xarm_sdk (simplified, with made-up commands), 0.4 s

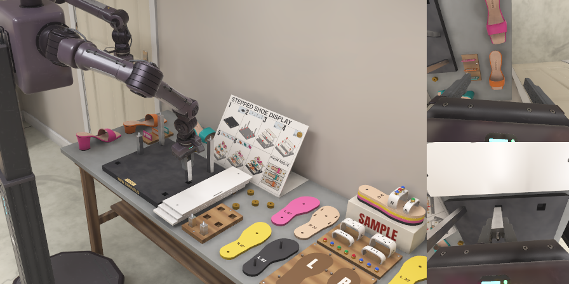R 461 -325 117, 13 18 -97, -98 -15 -16, 19. L 492 277 269, 0 0 -100, 0 100 0, 110. Base. Camera -384 -1735 1106, 50 73 -48, 83 -56 1
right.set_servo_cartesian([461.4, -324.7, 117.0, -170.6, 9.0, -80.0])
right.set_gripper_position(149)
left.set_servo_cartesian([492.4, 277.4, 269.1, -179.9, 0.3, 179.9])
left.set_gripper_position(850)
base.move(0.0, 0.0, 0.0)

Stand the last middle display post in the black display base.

right.set_servo_cartesian([461.8, -325.4, 107.7, -170.8, 9.7, -79.5])
right.set_gripper_position(0)
left.set_servo_cartesian([492.4, 277.6, 269.1, -179.9, 0.3, 179.9])
base.move(0.0, -0.1, 0.0)
